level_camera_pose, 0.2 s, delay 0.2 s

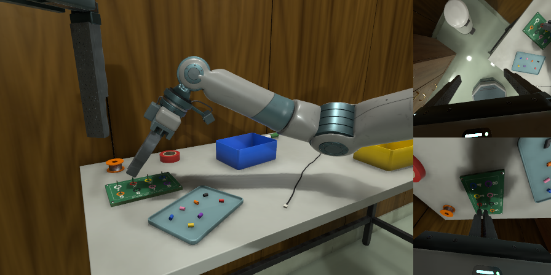R -174 238 567, -57 82 -8, 15 0 -99, 6. L -147 68 222, 0 100 0, 31 0 95, 128. Camera 287, -1 28 96, 100 2 0
R456560392443582492515500401006 L463517306500600500531500595128

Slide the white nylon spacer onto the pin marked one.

R455560391443582492515500401005
